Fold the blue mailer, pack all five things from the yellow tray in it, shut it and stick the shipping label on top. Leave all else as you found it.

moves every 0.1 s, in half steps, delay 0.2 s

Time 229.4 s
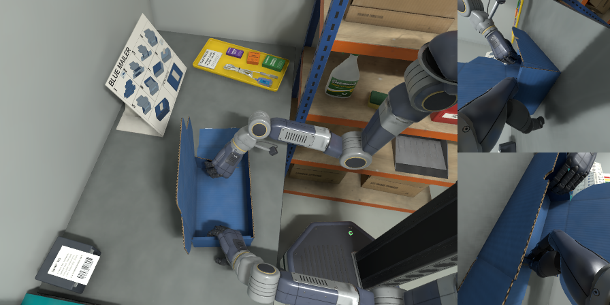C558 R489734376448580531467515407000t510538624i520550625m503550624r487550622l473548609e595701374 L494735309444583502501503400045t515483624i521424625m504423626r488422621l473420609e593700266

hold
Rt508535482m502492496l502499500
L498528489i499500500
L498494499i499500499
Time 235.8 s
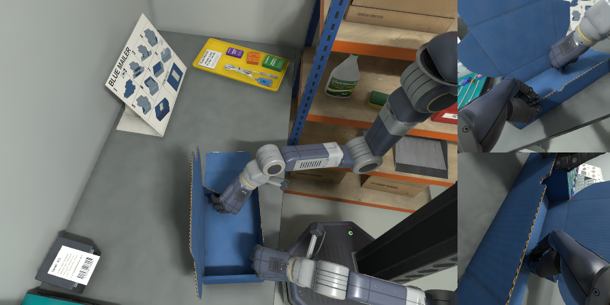C558 R495734346449580532466515407000t511537624i519551626m505550624r488547621l473548609e601702371 L525725305494594535599511489000t519460624i526447625m504450625r488452621l474450610e626702265

R502488501t501498500i501504500m500504500r500504500l500504500 L504514505
R507454500t500498499i501505500m500505500r500505500l499505500 L505518506
R513416502t502491500i501514499m500513501r500516500l499515501 L507522508
R521406506498502499500t503481499i500527498m500520501r500520501l499523501 Lt498468483i494517491m500506496
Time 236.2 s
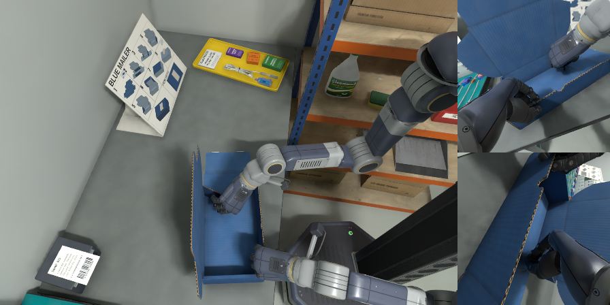C558 R496733346449580532466516407003t512533625i521551626m505552624r488549621l473550608e601702371 L525725305493593535599512489000t519460624i526447625m504450624r488452621l474450610e627702265

R526418512495508496500t503478499i500527498m499522501r499527501l500527501 Lt501468483i494516493m500507496
R532450524486524492500t501487500m499517501 L505522506
R539480531480538487500t500495500l501510499
R544498535475544484500
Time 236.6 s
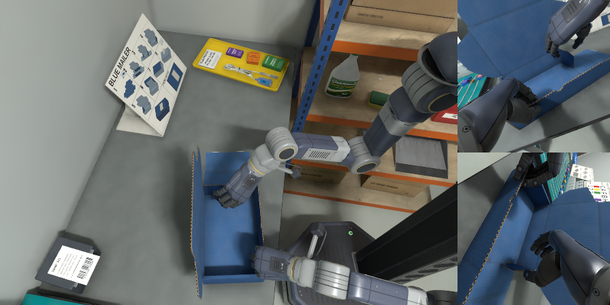C558 R501714348451582531462513408049t515513624i521578625m505576625r488576622l472579610e599702371 L525725305492593535599513489000t518459623i522447625m504449624r488452621l473450610e627702265

R547502535474544485500i500501501
R547504537474544485500
R548504536474544485500t501501500
R547502535474544485500
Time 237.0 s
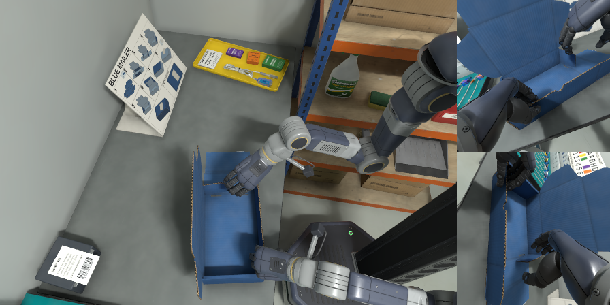C558 R510713354468591528439503421056t514511624i521582625m504581626r487582622l473584609e605703372 L525725305492593536599513489000t518459623i523447625m504449624r488452621l473450610e627702265

R545502533474544485500
R543502532475544484500
R543502532475544484500
R543502532474544485500
